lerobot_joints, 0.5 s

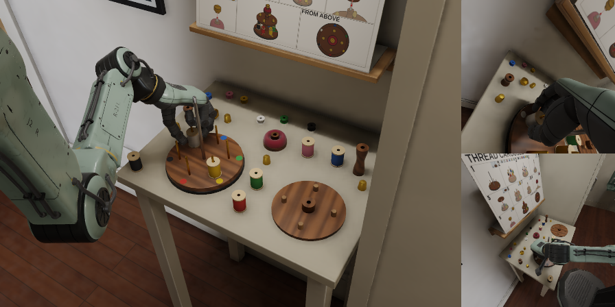R joints -45 5 93 -34 -81 50, 492 261 55, -2 -15 -99, 99 -13 0, 32, tips 19 31 149, 31 81 150, 8 82 150, -13 50 68. Torso joints 787. Camera 41 -454 800, 44 56 -70, 73 -67 -8
{"j1.pos": -45.1, "j2.pos": 4.7, "j3.pos": 92.5, "j4.pos": -34.1, "j5.pos": -80.6, "j6.pos": 50.4, "grip.pos": 27, "thumb_x.pos": 19.3, "thumb_y.pos": 30.5, "thumb_z.pos": 148.6, "index_x.pos": 30.7, "index_y.pos": 80.7, "index_z.pos": 150.0, "middle_x.pos": 8.3, "middle_y.pos": 81.7, "middle_z.pos": 150.2, "ring_x.pos": -13.4, "ring_y.pos": 50.4, "ring_z.pos": 67.6, "t1.pos": 787.0}

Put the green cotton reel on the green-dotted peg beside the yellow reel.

{"j1.pos": -44.3, "j2.pos": 5.5, "j3.pos": 97.6, "j4.pos": -33.4, "j5.pos": -84.9, "j6.pos": 46.3, "grip.pos": 35, "thumb_x.pos": 19.3, "thumb_y.pos": 25.7, "thumb_z.pos": 148.6, "index_x.pos": 30.7, "index_y.pos": 85.8, "index_z.pos": 150.0, "middle_x.pos": 8.3, "middle_y.pos": 86.7, "middle_z.pos": 150.2, "ring_x.pos": -13.3, "ring_y.pos": 48.3, "ring_z.pos": 78.9, "t1.pos": 787.1}
